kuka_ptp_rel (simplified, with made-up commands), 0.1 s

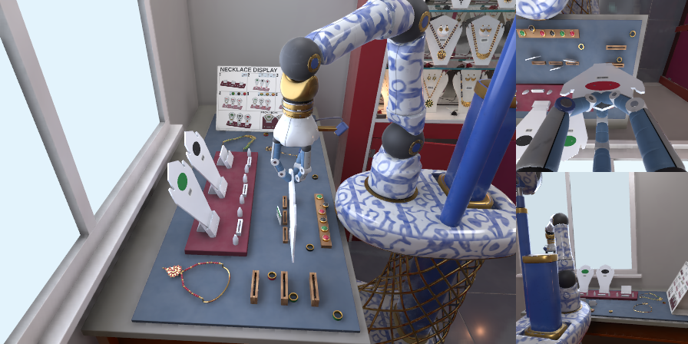R joints -27 10 15 92 -3 78 -19, 382 266 1189, 0 0 -100, 49 87 0, 1, tips 0 -8 146, 6 2 146, -9 6 147. Torso joints 585. Base. Camera 421 884 1602, 5 -83 -55, -100 -6 -1

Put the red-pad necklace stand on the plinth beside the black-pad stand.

PTP_REL {A1 0.02, A2 0.13, A3 -0.01, A4 -0.12, A5 -0.01, A6 0.02, A7 -0.03}
GRIP(0.0)
SET_base({forward -3.7, left -22.2, turn_left 0.01})
